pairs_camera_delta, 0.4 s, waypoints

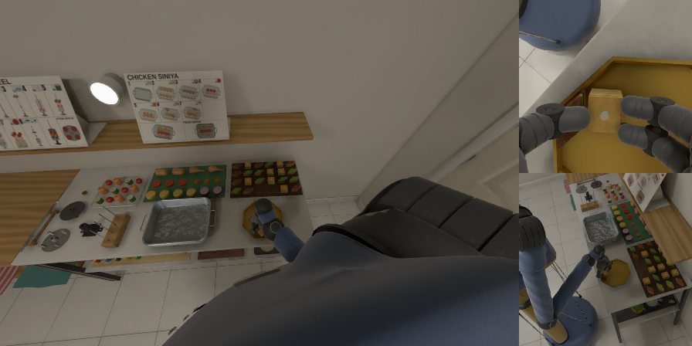R 16 306 923, 0 62 78, -71 -55 44, 27, tips 0 -26 159, 15 23 160, -15 23 160. Base. Head -29 52. Camera 950, 0 -62 -78

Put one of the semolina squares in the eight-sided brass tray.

position x=-1 y=-7 z=-5 grip=+11 thumb thumb_x=+0 thumb_y=-5 thumb_z=+0 index index_x=+0 index_y=+6 index_z=+0 middle middle_x=+0 middle_y=+6 middle_z=+0 | base forward=+0 left=+0 turn_left=+0.0 | head pan=+0.1 tilt=+0.0
